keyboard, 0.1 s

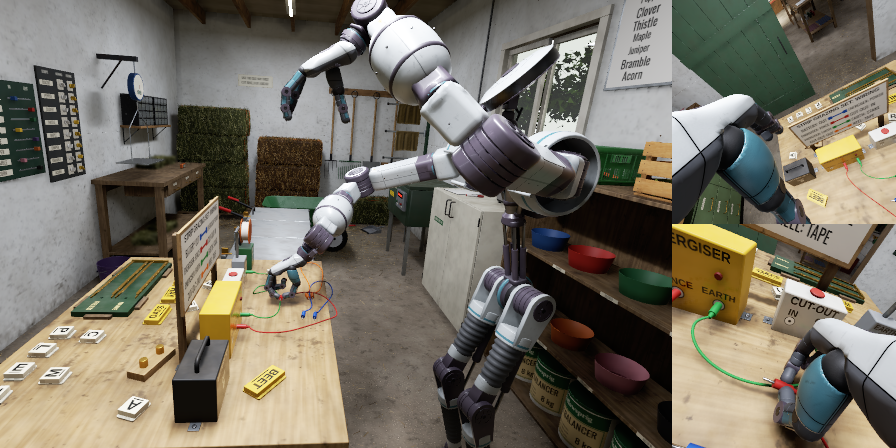R -160 618 1210, -2 98 -19, -99 0 11, 0, tips 24 44 133, 28 69 137, 8 55 83. L -47 -12 950, 0 100 0, 97 0 23, 119, tips 21 14 152, 30 -130 154, 6 -130 154. Base. Camera 643, 2 26 96, 100 -6 0

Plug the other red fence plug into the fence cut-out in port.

R> r7 w1
